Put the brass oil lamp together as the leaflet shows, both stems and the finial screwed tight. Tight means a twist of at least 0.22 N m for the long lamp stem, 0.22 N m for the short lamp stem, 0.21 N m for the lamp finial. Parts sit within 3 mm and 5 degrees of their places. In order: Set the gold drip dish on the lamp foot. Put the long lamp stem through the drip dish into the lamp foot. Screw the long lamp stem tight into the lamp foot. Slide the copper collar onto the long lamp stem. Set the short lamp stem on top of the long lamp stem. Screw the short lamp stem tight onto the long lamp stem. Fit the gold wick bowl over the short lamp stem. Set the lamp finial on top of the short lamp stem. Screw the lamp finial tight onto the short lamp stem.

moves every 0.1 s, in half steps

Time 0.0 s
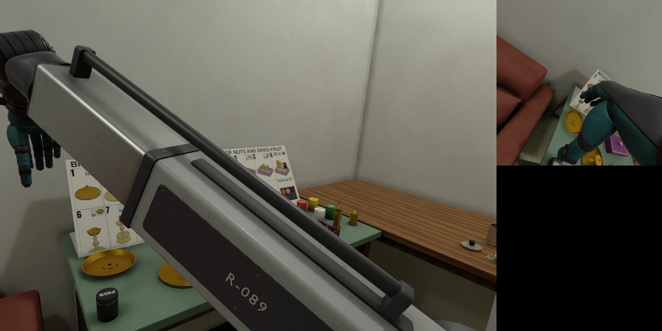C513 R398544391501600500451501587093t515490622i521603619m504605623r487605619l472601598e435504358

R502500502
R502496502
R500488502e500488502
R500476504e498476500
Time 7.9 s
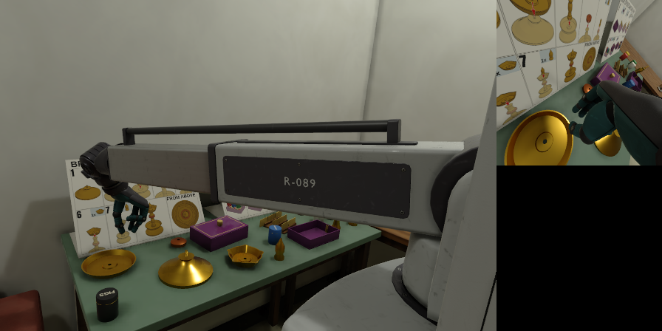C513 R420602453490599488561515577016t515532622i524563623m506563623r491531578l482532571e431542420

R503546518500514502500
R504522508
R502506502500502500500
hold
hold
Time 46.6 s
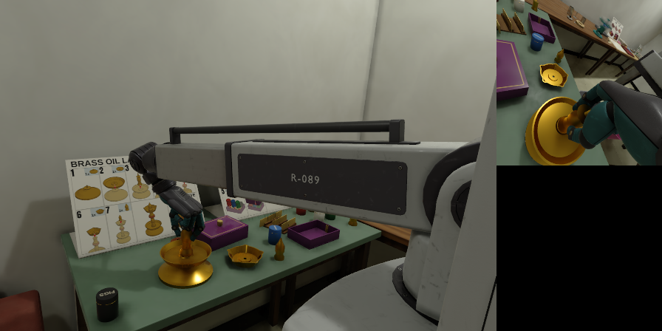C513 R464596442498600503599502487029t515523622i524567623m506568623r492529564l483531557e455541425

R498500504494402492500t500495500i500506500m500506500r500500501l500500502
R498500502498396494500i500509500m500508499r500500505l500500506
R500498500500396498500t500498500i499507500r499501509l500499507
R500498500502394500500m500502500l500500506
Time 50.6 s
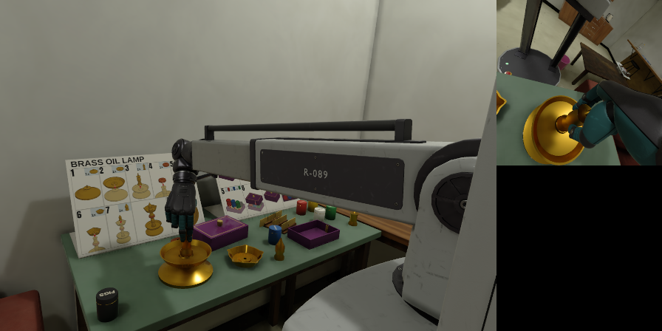C513 R464596441499600502503502400025t514527622i524566623m507567623r492528568l484530559e473541447

R500500504492592496500
R500500502494604498500
R502500502498608500500t503513496r500500497l500501499
R500500500500610502500
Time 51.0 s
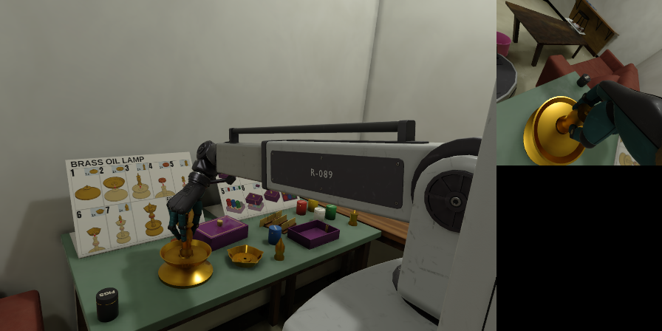C513 R464596441502600499434500425024t514527621i525566623m506567623r492528566l483531557e489542446

R500500500502610502500
R502500500502610502500
R502500500502610502500t504514496i498492498r500501498
R500500500502608502500
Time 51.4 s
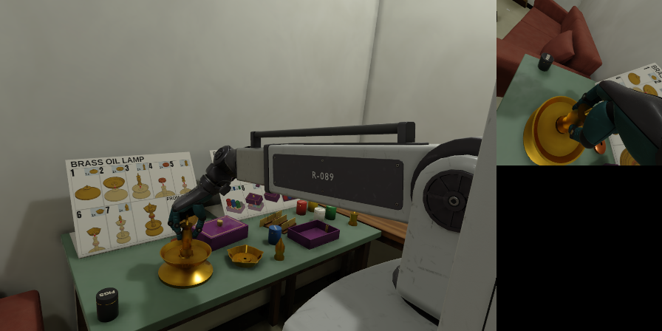C513 R464597441501600498400501497024t514527621i524566623m506567623r492529565l483531557e502541429

R500500500502608502500
R500500500502606500500
R500500502502602500500
R500500500504596500500t505513497i498491498r499500498
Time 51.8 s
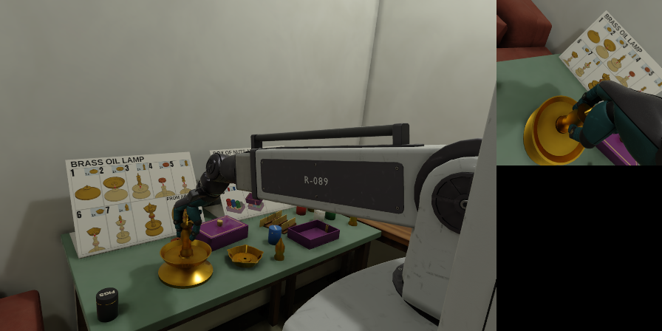C513 R464597441500600498426502567024t515527621i524566623m506567623r492529564l483531557e502541410

R500500500504594500500
R500500502502596500500
R500500502502600498500
R500500502502604498500
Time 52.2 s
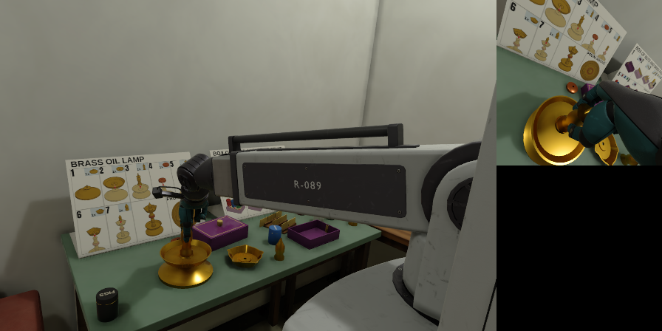C513 R464597441499600498489502599024t516527622i524566623m506567623r492529564l483531556e491541399

R500500502502608498500
R500498502502610498500
R498498502502610496500
R498500502500610496500
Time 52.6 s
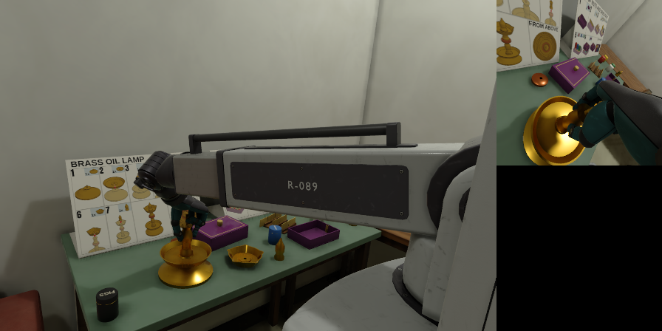C513 R464597441499600500564500577024t516527622i524566623m506567623r492529564l483531556e471542401

R500498502500610498500
R500498502498610498500
R500498502500608500500
R500498502502608502500t501511497i499492498m501495498r500500499
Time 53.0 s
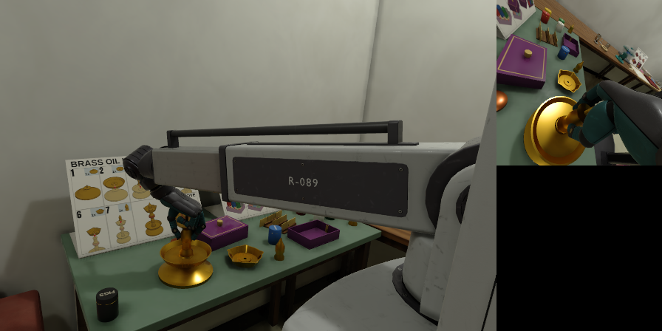C513 R464597441499600502600501507024t516527622i524566623m506567623r492529564l483531556e456542416

R500498502502592506500t501505499i499497499m500498499
R502498502502568508500t500499500i499500500m499500500r499500500l499500500
Ri500501500m499500500r499500500l499500500
R500498502498494498500t501499500r500500499l501500500
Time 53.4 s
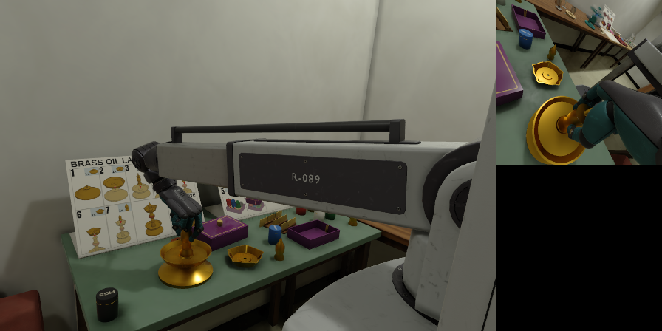C513 R464596441497600505595505469028t516525622i524568623m505568623r491529564l482531556e456541427

R500500502494450494500t501499500i500501500m500501500r501500500l501500500
R500500504492416492500t500498500i500502500m500502500
R500500502496400492500t500494500i500507500m501507500r500500503l500500502
R500500500500396496500t499495500i500506500m501506500l500500508
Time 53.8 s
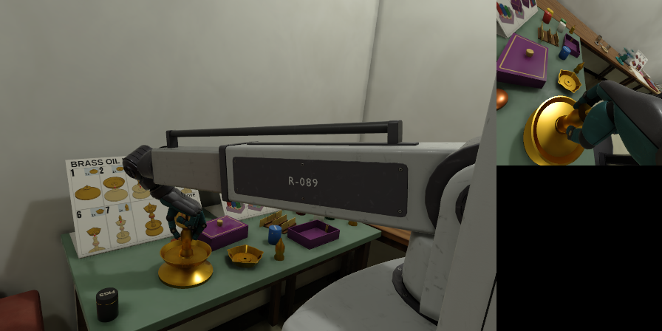C513 R464597441500600500596500528036t516522622i524573623m506573623r492529566l483531557e456542417

R502498502502394500500t499497500r499502509l500500510
R502498502502394500500l500500505
R502500500502396500500r500501505l500501507
R500500500500396500500r500501503l500501506
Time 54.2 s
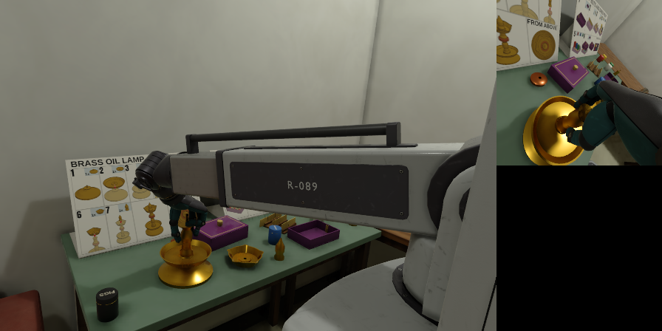C513 R464597441501600499550500587040t515520622i524575623m506575623r492530574l482531566e469542402

R502498502500394502500r500501503
R502498502502394502500r499501503
R502500500502396502500
R502500500500396502500l500501501
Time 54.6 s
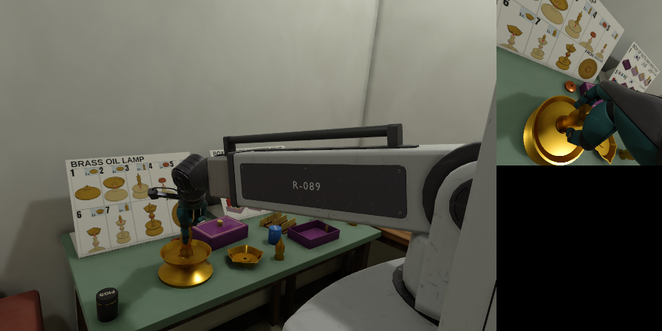C513 R463597441501600499475501597040t515520622i524575623m506575623r491531578l482532570e488541398

R504498502500398504500
R502498504500402504500
R502498504500402502500
R502500504500400502500
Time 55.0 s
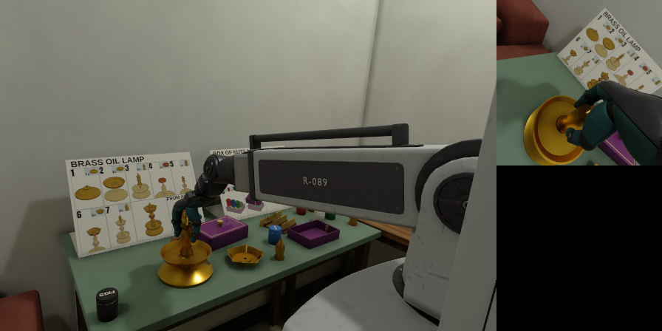C513 R464597441502600499417502556040t515520622i524575623m506575623r491532578l481532570e501541408

R502500504498396504500
R500498504498394502500
R500498504498394502500
R500498504498396502500
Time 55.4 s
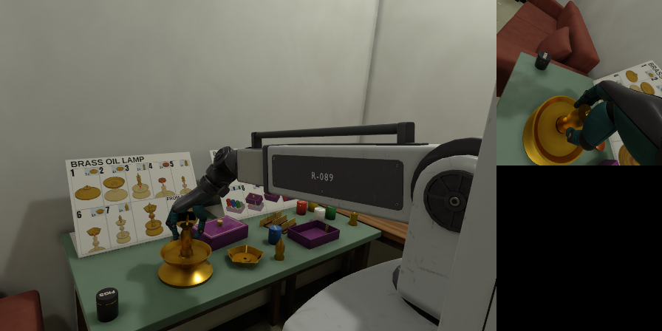C513 R464597441501600500402501482040t515520622i524575623m506575623r491532578l481532570e503542426

R502498504496394502500
R502498504496394500500
R500500502498396498500
R500500502498396498500
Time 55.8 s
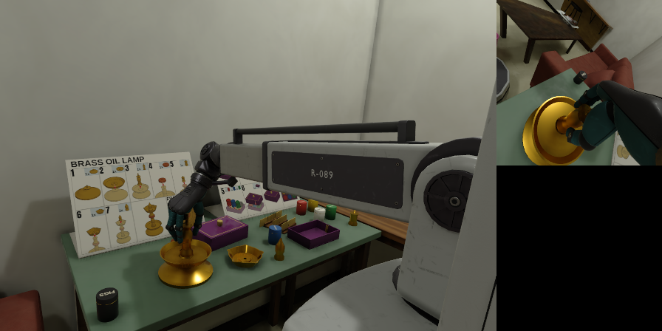C513 R464597441501600500442501419040t515520622i524575623m506575623r491532578l481532570e492542444

R500498502500396500500
R500498502502394502500i500498500m500499500
R502498502506408502500t500504500i500495500m500495500
R502500502508426502500t500508500i500492500m500492500
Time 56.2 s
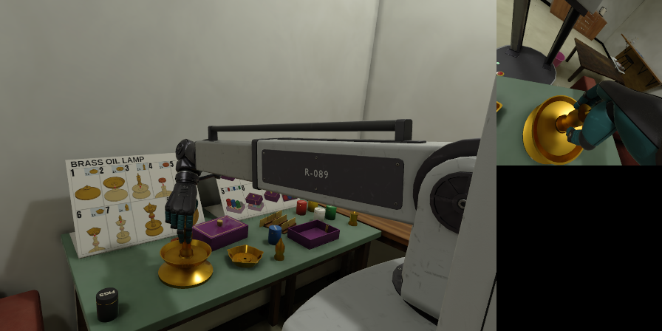C513 R464597441497600503508503400035t515522622i524572623m506572623r491532578l481532570e475542448

R502500500506452502500t500510500i500490500m500490500
Rt500511500i500493500m500489500
R500498502t500501499i500498499m500499499
Rt500506498i499496499m500497498r500499498l501500499
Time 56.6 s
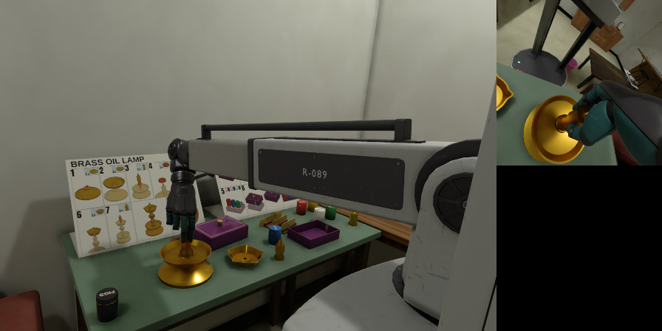C513 R464596441496600504522505403026t516526623i524567623m506568624r491532578l481532570e471541446

Rt500511495i499494498m500494496r501499496l502499496
Rt500514496i498492498m500492497
Rt500513496r500499496l502499496
Rt500513496i499491498m500492497r500499496l502500496
Rr500499496l501499496
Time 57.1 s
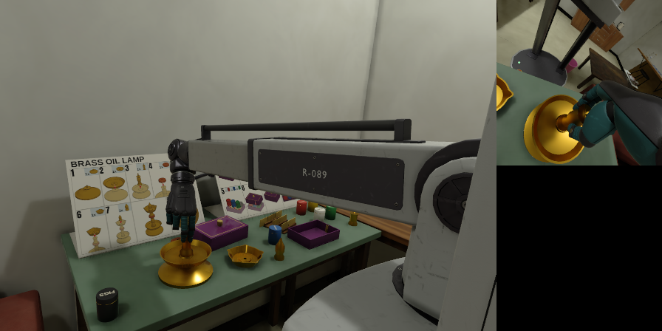C513 R464597441496600504522505403025t516527622i524567623m506567623r492530574l483531565e471541446

Rr500499496l501499496
Rr500499496l500499496
R500498502498518498500r500499496
R500498502492546496500r500499496l500500498
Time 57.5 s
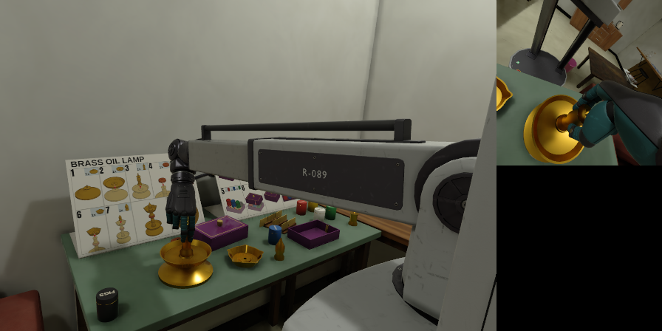C513 R464597441497600504517504402024t515527622i525566623m506567623r492529569l483530560e471541447

R500500502490574496500r500499496l501501498
R500500502492594496500
R500498502496604498500
R500498502498608500500t502514496r500500497l500500499
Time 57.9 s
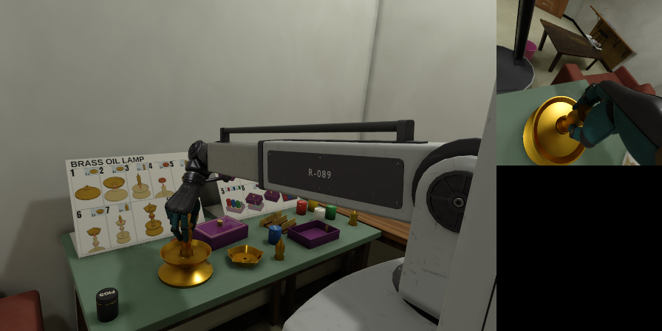C513 R464597441502600499455500411024t514527622i525566623m506567623r492528566l484531557e485542448

R502500500500608502500
R500500500502610502500
R500500500502610502500
R500500500500608502500
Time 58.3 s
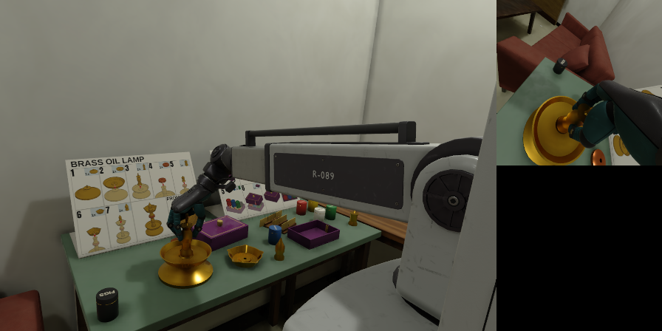C513 R464597441501600499404501471024t514527622i525566623m506566623r492528565l483531556e501542433

R500500500500608502500t503514496m500493498r500501498
R500500500502608500500
R500500500504606500500
R500500500504600500500
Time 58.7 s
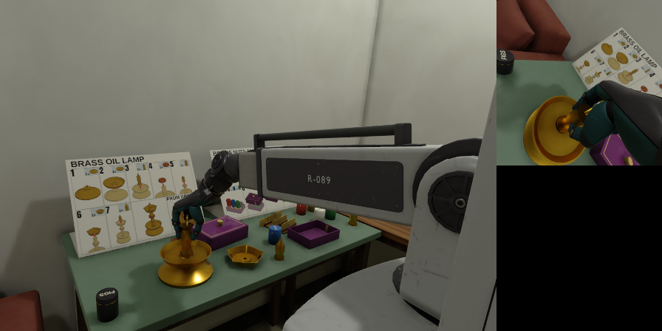C513 R464597441500600498412501548024t514527622i525566623m507567623r492529564l483531556e503541412

R500500500502596500500t505514496i498492499m499492498
R500500502502594500500
R500500502502594498500
R500500502502600498500
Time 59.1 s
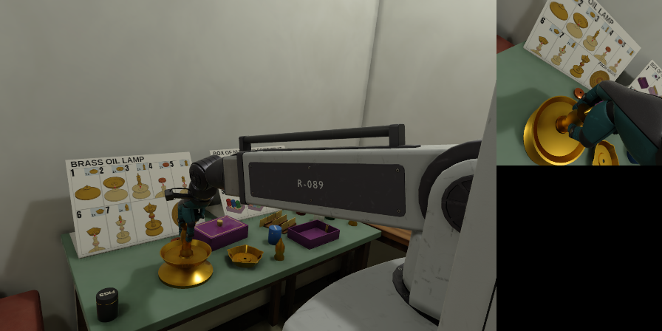C513 R464597441499600498464501593024t516527622i524566623m506566623r492529564l483531556e494541400

R498500502502608496500
R498500502502610496500
R500500502502608496500
R500500502500608496500
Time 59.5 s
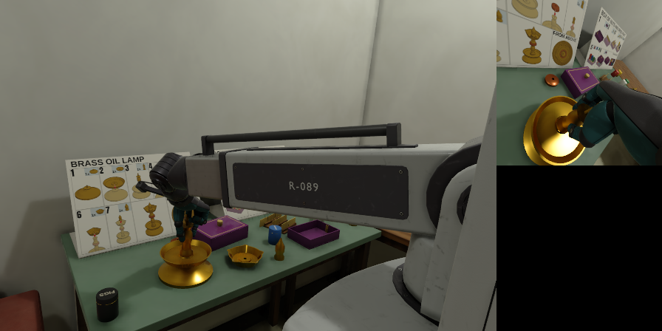C513 R464597441499600500542501591024t516527622i524566623m506566623r492529564l483531556e475542399

R500500502500610496500
R500500504500610498500
R500500504498610498500
R500500502498610500500
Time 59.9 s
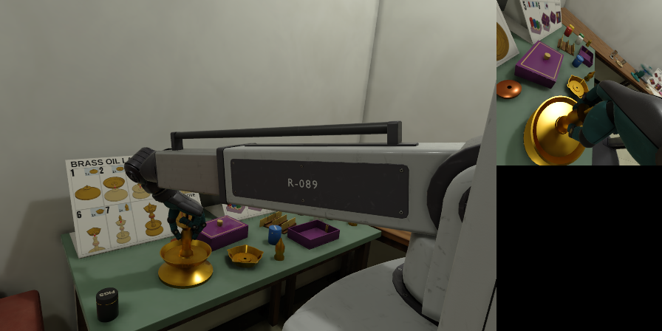C513 R464597441499600501595501532024t516527622i524566623m506566623r492529564l483531556e458542413

R500500502500604502500t501511497i499493498m500495498
R500500502502586506500t500504499i499498499m500498499r500500499
R502498502502562506500t500499500i500501500m500501500r500500501
R502498502500524502500r499500500
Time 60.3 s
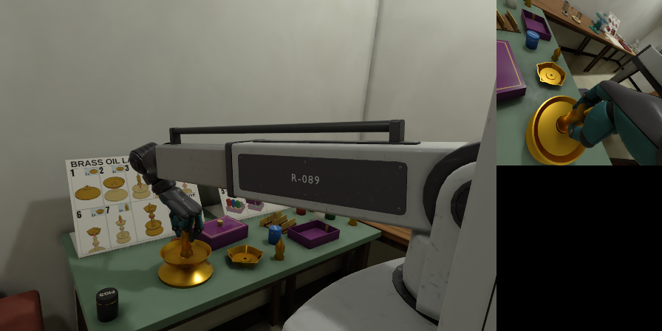C513 R464597441497600505595505470026t515526622i524567623m505567623r493529564l483531556e456541427

R500500504498486498500t501499500i500501500m500501500r500500499
R500500502494444494500t501499500r500500499
R500500502494412490500t500497500i500503500m500503500
R500500502496398492500t500494500i500507500m500507500r500500503l500500503
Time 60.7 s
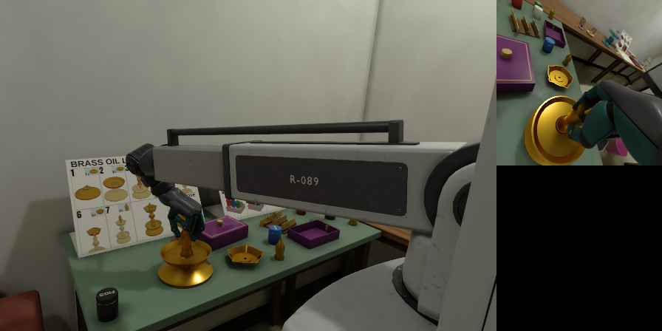C513 R464597441499600501600501504030t516525622i524569623m505569623r493528564l483531556e455542420

R500498502500396496500t499494500r500499505l500500508
R502498502500396500500t499497500i499504500m501504500r499501509l500500507
R502500500500394500500t499500500i499501500m501500499r499501506l499501509
R502500500502394500500r499501504
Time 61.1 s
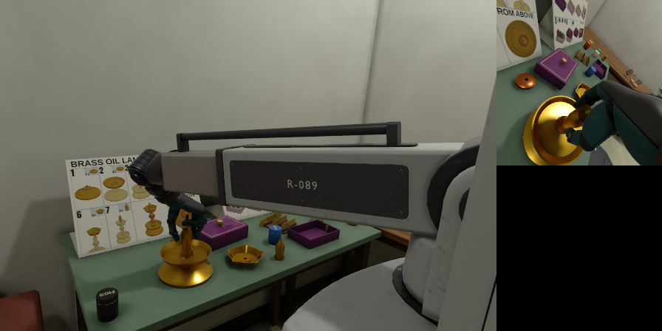C513 R464597442501600499569500572040t515520622i524575623m506575623r492529573l483531564e466542404

R502500500502396502500i500499500r500501503l500501505
R502498502502396502500r500501503
R502498502502396502500l500501502
R502500500500394502500r499501502l500501502
